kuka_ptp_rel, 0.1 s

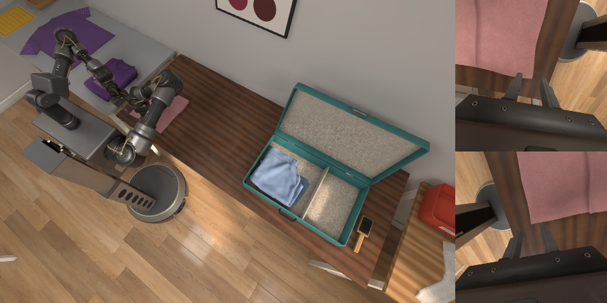R joints 105 0 -114 129 -59 -5 128, 339 -34 108, 1 7 -100, 100 -6 1, 36. L joints 104 31 -118 140 -64 -8 100, 356 205 108, 0 -6 -100, -100 7 0, 36. Torso joints 729. Base. Camera 6 -833 1261, 33 23 -92, 51 -86 -3

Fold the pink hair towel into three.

R: PTP_REL {A1 -1.26, A2 -0.22, A3 -0.77, A4 -0.88, A5 0.05, A6 -1.05, A7 -0.81}
L: PTP_REL {A1 -1.47, A2 0.04, A3 -0.39, A4 -0.75, A5 0.07, A6 -1.37, A7 -0.89}
